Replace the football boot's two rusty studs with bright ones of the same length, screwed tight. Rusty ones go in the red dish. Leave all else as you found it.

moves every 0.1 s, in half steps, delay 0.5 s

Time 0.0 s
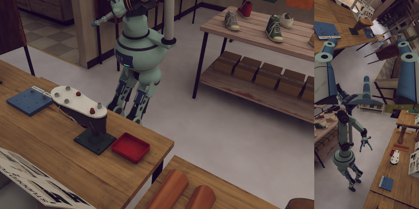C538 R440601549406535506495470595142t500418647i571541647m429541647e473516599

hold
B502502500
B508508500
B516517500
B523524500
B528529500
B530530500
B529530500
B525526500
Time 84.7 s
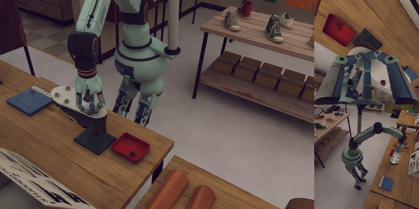C538 R455648428500600499407501537010t500487645i513505645m491507645e466553508

R496460506500508500500t500496500i503502500m495503500
R487454516502522500500t500497501i502503501m495502501
R475456535502548500500t500497501i501503501m495501501
R462466551502572500500i501503501
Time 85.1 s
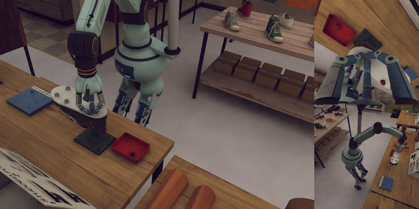C538 R455648428500600500407500538012t500486646i514505646m490508646e466552508

R456478560500582502500
R454492562502586502500
R456502562502588500500
R458512559502580500500
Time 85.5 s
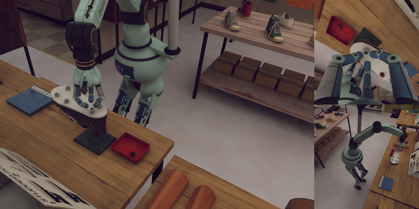C538 R453640429500600500411500545021t500481646i518508645m485511645e466549511

R462520551502568500500
R473526537502554502500
R485526519500530502500
R494524510500512500500
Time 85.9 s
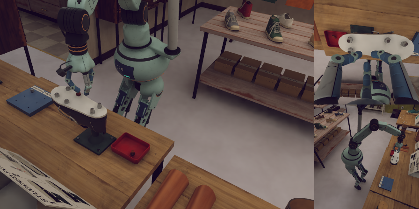C538 R444635442500600500451500587026t500479646i518510646m482511646e463539521

hold
hold
hold
hold
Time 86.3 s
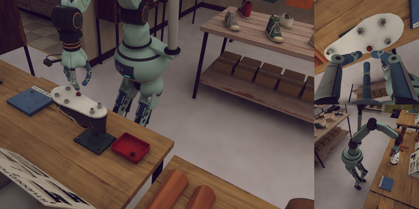C538 R437639453500600500501500600026t500479646i518510646m482511646e460536527

hold
R498508498500498500500
R496518498500494502500
R496528498
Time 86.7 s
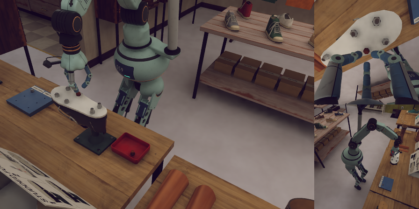C538 R436642454500600500507500600026t500479646i518510646m482511646e460536527

R500532500
R500526500
R500516500
hold
hold
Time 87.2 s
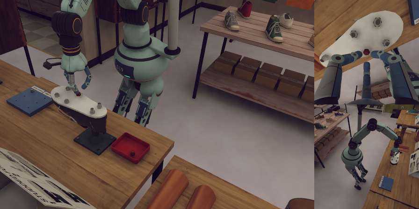C538 R436643454500600500504500600026t500479646i518510646m482511646e459537526

Rt500499501
Ri500501501
hold
R500502500
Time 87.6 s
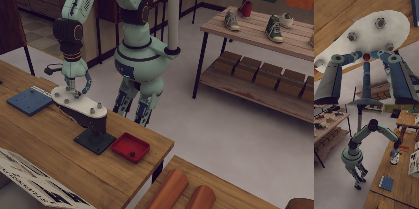C538 R435648454499600500504500600026t500479646i518510646m482511646e459539524

R500500500t500504500i496498500m503498500
Rt500505500
Rt500505500i495498500
Rt500505500i495498500m503497500
Rt500505500i496498500m503498500
Rt500501500i495497500m503498501
Ri500499499m504498500
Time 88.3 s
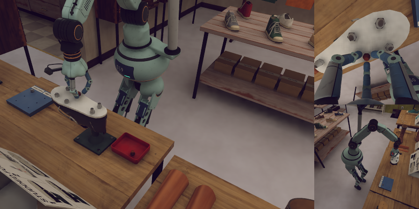C538 R435648454499600500504500600025t500479647i518510647m482511646e459538524

Rt500502499i498498499m501500500
Rt500507497i493496496m505497497
Rt500511495i488493494m510495494
R500502500t500513494i484491491m513492492
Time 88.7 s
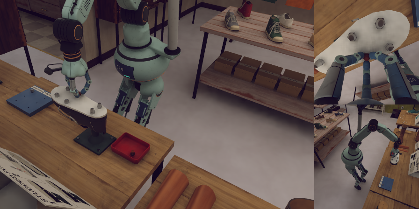C538 R435648454499600500504500600015t500485647i513508647m486508646e459538524

R500508500
R500514500
Ri486491492
hold
R502514500
hold
R500514500502496498500t500513493i484490490m514491491
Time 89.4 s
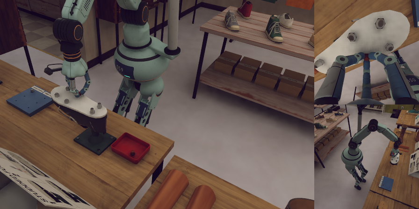C538 R435648454499600500504500600011t500486647i512507647m488507646e459538524

R500514500502478498500t500516492i481488488m518489489
R502514500500460500500i480487487m518489488
R502514502500448500500t500516492m519490488
R502514502502444498500i482485488m520491488
R502514502502442498500
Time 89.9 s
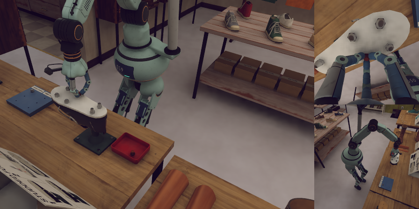C538 R435648454499600500503500600011t500486646i512507646m488507646e459538524

R504514502502438500500i485483489m523494488
R504514502502430500500i484485488m522493488
R504514502502428500500
R504514504502452500500
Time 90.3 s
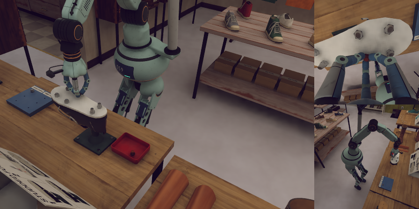C538 R435649454499600499474501596011t500487646i509509646m486504646e459538524

R502514504502480500500
hold
Ri482486487m520491488
R502512504502492498500t500515492i483487488m519491489
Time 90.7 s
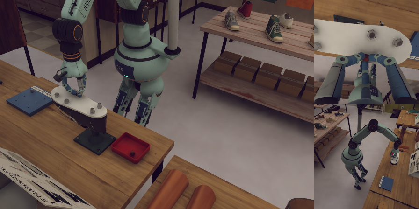C538 R435649453500600500433500574011t500487646i508510646m486504646e458539524

R502506504502452498500t500513494i485488490m517492491
R502500504500406500500t500512494i487489491m515493492
R502500504500386500500t500512495i488490492m514494493
R502502502500380500500t500511495m513494494
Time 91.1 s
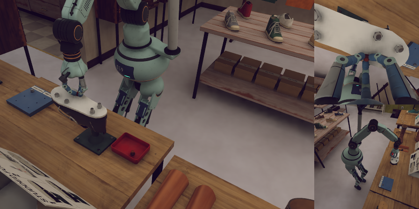C538 R435649453499600500422500563011t500487646i508509646m486505646e459539524

R502502502500382500500i488491493m512494494
R500502504500380500500t500510495i489492493m512494494
R500502502502380500500m511494494
R500502502502378500500
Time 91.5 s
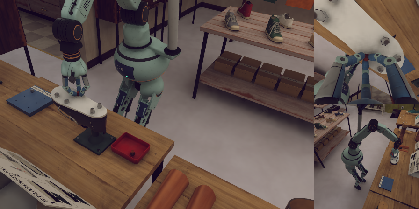C538 R435648453500600500402500522011t500487646i509509646m486504646e459538524

R500502502500380498500
R498502502500380498500
R498502502500380500500t500509496i490492494
R498500500500380500500m511494494
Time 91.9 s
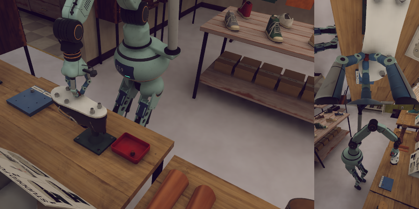C538 R436648454499600499421499439011t500487647i509509646m486505646e459538524

R498500500500382500500
R498502500500382500500
R500502500500382500500
R500502498500384500500
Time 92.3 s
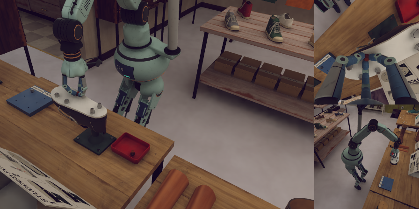C538 R436648454500600500498500400011t500487646i509510646m486505646e459538524

R500502498500382500500
R500500498500382500500
R500500498500382498500
R502502498500382498500t500507497i492495496m508495496
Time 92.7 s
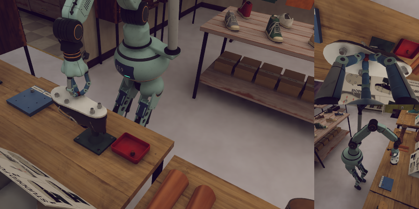C538 R436648454500600500577500436012t500487647i509509646m486504646e459538524

R502502498500382500500t500503499i497498499m503498499
R502502498500400500500t500499500i501501500m499501500
R502502498500480500500t500497500i503501500m497502500
R502502500500570500500t500495500i504502500m496503500
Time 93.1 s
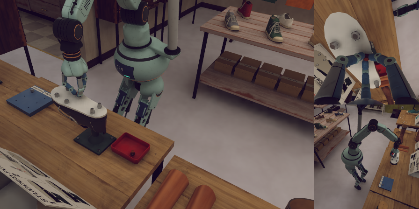C538 R435648454500600500598500519011t500486647i509509646m486504646e459538524

R502502500500610500500t500493499i507502499m495505500
R500500500500618500500t500495499i507501499m498504500
R500500500500620500500t500498499i505500500m500503500
R500500500500622502500
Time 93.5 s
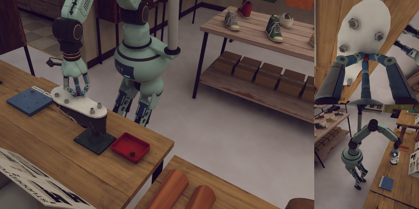C538 R435648454500600500560500580014t500485647i510510647m485505646e459538524

R500500500500618502500t500501500i501499501
R500500500500618500500
R500500500500620500500
R500500500500622500500
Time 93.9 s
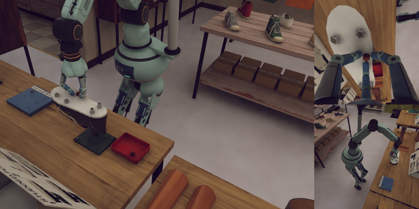C538 R435648454500600500599500513026t500478646i517511646m481509646e459538524

R500500500500618500500
R500500500500620500500
R500500500500620500500
R500500500500620500500
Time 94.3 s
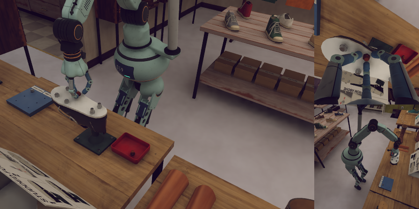C538 R435648454500600500572500431026t500479646i518511647m482510646e459538524

R500500500500618500500
R500500500500620500500
R500500500500620500500
R500500500500620500500
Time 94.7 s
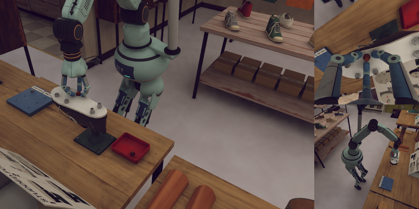C538 R435648454500600500491500400026t500479646i518511647m482510646e459538524

R500500500500618500500
R500500500500618500500
R500500500502618500500
R500500500502618502500t500504500i495497500m504498500
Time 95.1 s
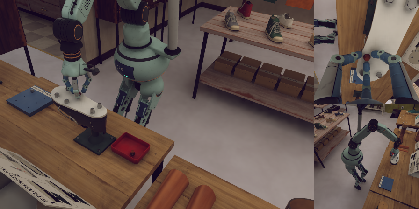C538 R436648454500600500416500445026t500479646i518511647m482510646e459538524

R500502500500622502500
R500502500500612502500t500504500i495497500m504498500
R500500500500570500500t500504500i495497500m504498500
Rt500504500i500501499m504498500
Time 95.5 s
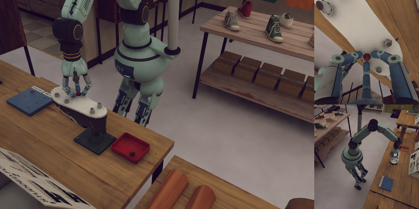C538 R436648454500600500405500530026t500479646i518511647m482510646e459538524

R502500502500504500500t500504500i500501499m504498500
Rt500502499i494498497m503498498
Rt500505497i490494496m506496496
R500502500500490500500t500508495i486492494m510494494
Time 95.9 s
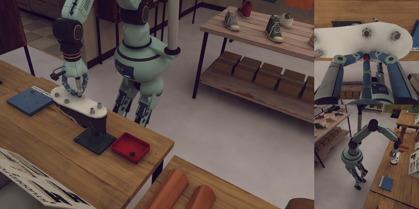C538 R435648454500600500461500592017t500484646i514507647m486508647e459539524

R500500500500450500500i488492495
R500500500500406500500m509495495
R500500500500384498500i490493494
R502500500500380498500
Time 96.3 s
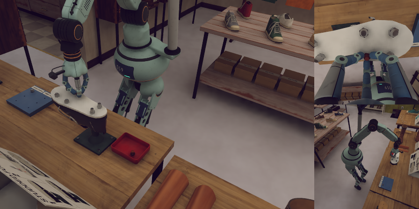C538 R436648454500600500463500593014t500485647i514508646m488507647e459538524

R502500500500380498500
R502500500500380500500
R502500500500380500500
R502500500500382498500
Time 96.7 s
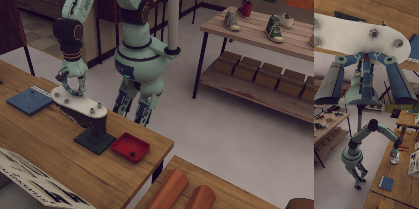C538 R435648454499600500424499566012t500485646i512507647m488507646e459538524

R500502500500382498500
R500502500500380500500t500505498i490491494m510495495
R502500502500380500500t500502499i494494497m506497497
R502502502500378498500
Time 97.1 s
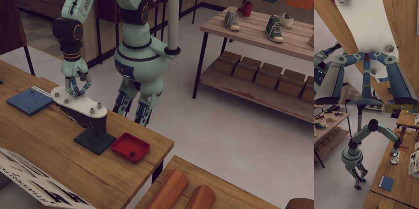C538 R435648454499600500402499481012t500486645i512507646m488507646e459538524

R500502500500380498500
R500500500500380500500
R500502502500382500500
R500502502500380500500
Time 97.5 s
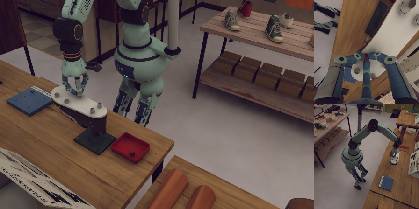C538 R435648454499600500453500412011t500487645i512507646m488507646e459538524

R500502500500380500500
R500500500500382500500
R500500500500380500500
R500502500500380500500
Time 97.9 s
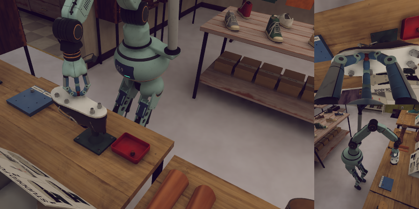C538 R436648454500600500539500408012t500486645i512507647m487507646e459538524

R500502500500380500500
R500502500500380498500i496496498m505498498
R500500500500380498500t500501500i499499499m502499499
R500502500500396500500t500499500i501501500m499501500
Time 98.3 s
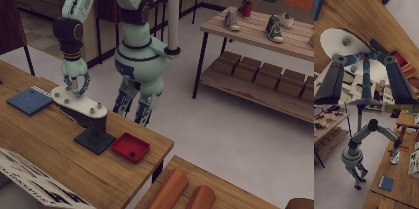C538 R436648454500600500596500473012t500486645i512506647m487507646e459538524

R500502500500480500500t500497500i502502500m497502500
R500504500500570500500t500496500i503502500m496502500
R500502500500612500500
R500500500500620502500i504502500m497501500
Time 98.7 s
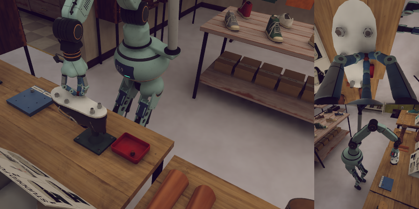C538 R436648454500600500581500558012t500485645i513506647m488507646e459538524

R500500500500620502500i503502500m498501500
R500500500500620500500t500499501
R500500498500620500500t500498501m499501501
R500500498500620500500
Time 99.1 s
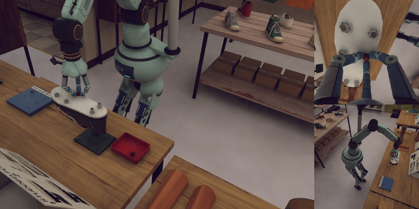C538 R436648454500600500584500555019t500482646i515508647m485508646e459538524

R500500500500618500500
R500500500500620500500m500501500
R500500500500620500500
R500500500500620500500
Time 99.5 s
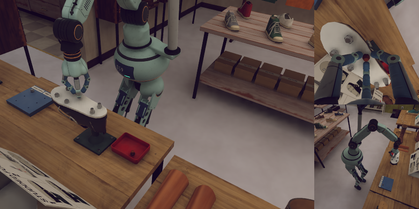C538 R436648454500600500595500468024t500480646i518510647m482509646e459538524

R500500500502620500500
R500500500502618500500
R500500500500620500500
R500500500500618502500
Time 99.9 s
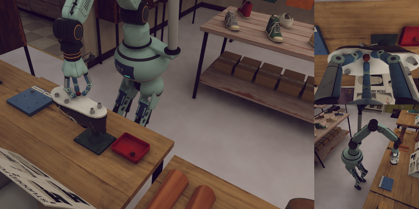C538 R436648454500600500535500406026t500479647i518510647m482510647e459538524

R500500502500618502500
R500500500500620500500
R500500500500620500500
R500500500500620500500
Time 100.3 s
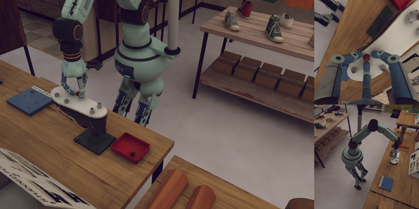C538 R436648454500600500448500414026t500479647i518510647m482511647e459539524

R500500500500618502500
R500500500500620502500t500505500i495497500m504497500
R500500500500618500500
R500500500500610500500t500505500i495497500m505497500
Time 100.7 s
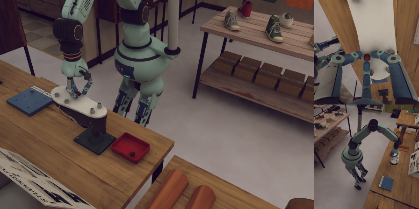C538 R436648454500600500401500487026t500479647i518510647m482511647e459538524

R500500500500568500500t500505500i499500500m505497500
R500500500500526500500t500500499m505497500
Rt500499500m503499500
Rt500504498i493496497m504498497
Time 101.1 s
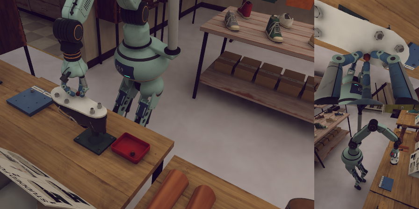C538 R436648454500600500428500569022t500481647i516509647m483510647e459538524

R500500500500492500500t500507498i491495496m506496496
R500500500500450500500t500506498i493496497m506497496
R500500500500406500500i493496496m507496496
R500500500500384500500t500506497i492495496m508496496
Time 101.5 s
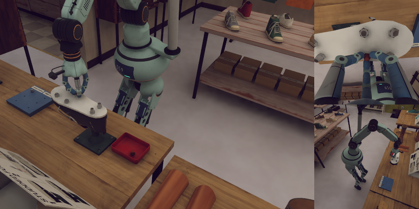C538 R436648454500600500462500593016t500484647i515508647m487507648e459538524

R500500500500380500500t500507497i491494495m509495495
R500500500500380500500t500508497i490494495m510495495
R500500500500380498500t500509496i489493494m511494494
R500500500500380498500
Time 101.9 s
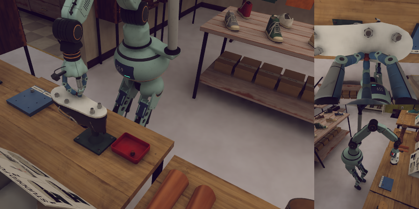C538 R435648454500600500440500580013t500485647i513508647m488507647e459538524

R500500500500382498500t500508496
R500500500500380500500
R500500500500380500500
R502498500500382498500
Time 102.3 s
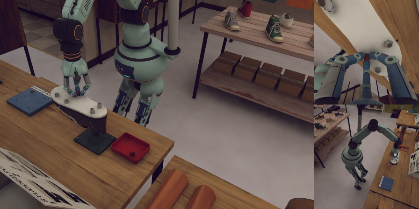C538 R435648454499600500400499503013t500486646i513508647m488507646e459538524

R502500500500380498500
R502500500500380500500
R502498500500380500500
R502500500500380498500m511495494
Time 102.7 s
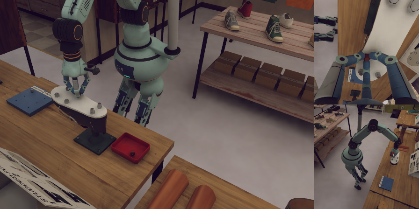C538 R435648454499600500434500425012t500486646i513508647m488507646e459538524

R502500500500380498500
R502500500500380500500
R502500500500380500500
R502498502500380500500
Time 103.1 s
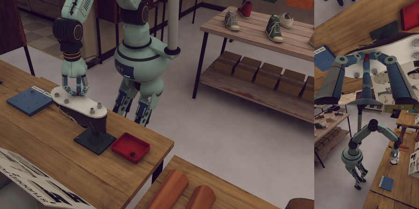C538 R435648454499600500518500402012t500486646i512508646m487507647e459538524

R502498502500378498500
R502500502500380498500
R500500500500380500500t500507497i492495496m509497496
R500498502500380500500t500502499i497498499m503499499
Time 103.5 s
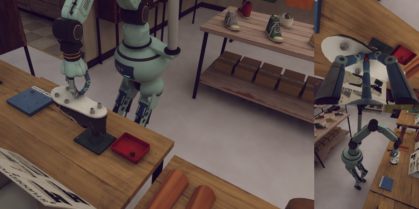C538 R435648454499600500588501452012t500486646i512508646m488506646e459538524

R500500502500396500500t500499500i501500500m499500500
R500500500500480500500t500497500i503502500m497501500
R500502500500570500500t500495500i504503500m496503500
R500502500500612500500t500494500i505503500m495504500
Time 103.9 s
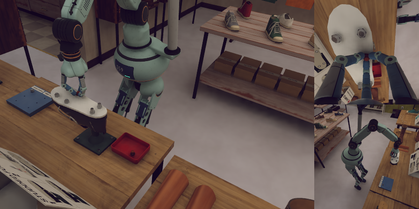C538 R435648454500600500592500539012t500486646i512507646m488506646e459538524

R500500500500620500500t500497500m497503500
R500500500500620500500i502501500
R500500500500618500500i501500500
R500500500500618502500
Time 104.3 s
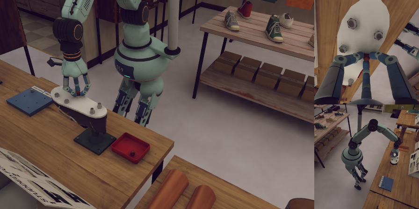C538 R435648454499600500570500571017t500483647i514509647m485507647e459538524

R500500500502618502500
R500500500500620500500
R500500500500620500500
R500500500500620500500
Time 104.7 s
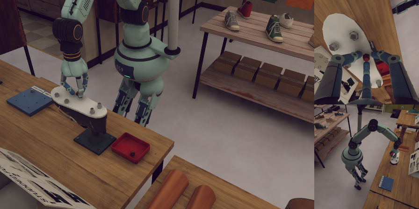C538 R435648454500600500600500490026t500479647i518511647m482510647e459538524

R500500500500620500500
R500500500500620500500
R500500500500620500500
R500500500500620500500
